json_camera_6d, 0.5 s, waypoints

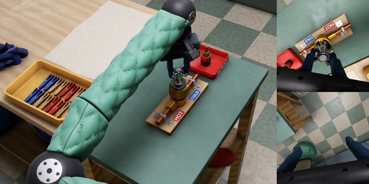R 578 -388 1181, 8 68 73, 80 -48 36, 110. L 117 -59 1124, 8 68 73, -98 17 -6, 35. Base. Camera 943, -8 -68 -73
{"right": {"position": [0.578, -0.388, 1.181], "rotation": [-0.600, -0.555, 0.576, 0.797, -0.483, 0.364], "gripper": 0.110}, "left": {"position": [0.117, -0.059, 1.124], "rotation": [0.169, 0.712, -0.681, -0.983, 0.175, -0.061], "gripper": 0.035}, "base": [0.000, 0.000, 0.000]}

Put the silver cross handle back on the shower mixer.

{"right": {"position": [0.578, -0.388, 1.181], "rotation": [-0.600, -0.556, 0.576, 0.796, -0.483, 0.364], "gripper": 0.110}, "left": {"position": [0.119, -0.043, 1.143], "rotation": [0.157, 0.718, -0.678, -0.985, 0.165, -0.053], "gripper": 0.000}, "base": [0.000, 0.000, 0.000]}
